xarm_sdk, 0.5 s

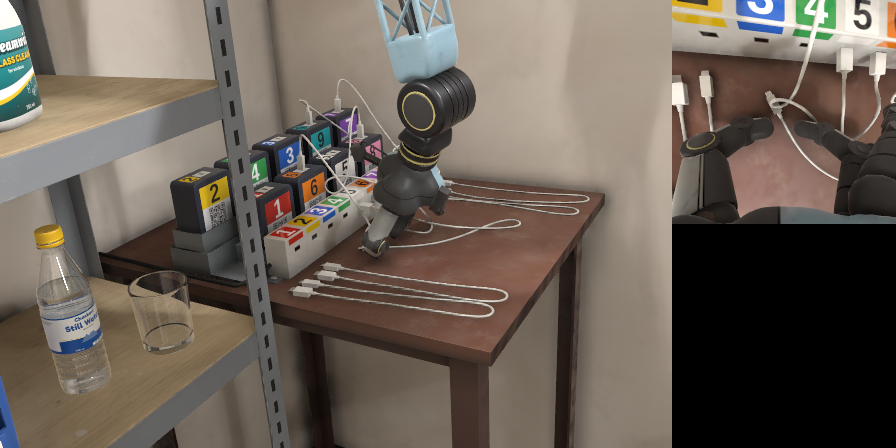R 610 -158 16, 40 -22 -89, -16 -97 16, 24, tips 0 -25 158, 30 124 157, 0 23 160, -30 123 158. Base. Camera 191 823 484, 43 -82 -37, -90 -43 -9
arm.set_servo_cartesian([610.4, -158.3, 15.9, 169.6, -25.3, -4.9])
arm.set_gripper_position(135)
arm.move_thumb(0.0, -24.7, 158.0)
arm.move_index(30.3, 124.2, 156.8)
arm.move_middle(0.0, 22.7, 160.3)
arm.move_ring(-30.3, 123.2, 158.4)
base.move(0.0, 0.0, 0.0)

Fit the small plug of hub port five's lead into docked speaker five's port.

arm.set_servo_cartesian([627.2, -153.4, 9.4, 171.3, -25.5, -5.9])
arm.set_gripper_position(136)
arm.move_thumb(0.0, -25.2, 158.1)
arm.move_index(30.3, 124.7, 156.4)
arm.move_middle(0.0, 22.9, 160.2)
arm.move_ring(-30.3, 125.1, 156.8)
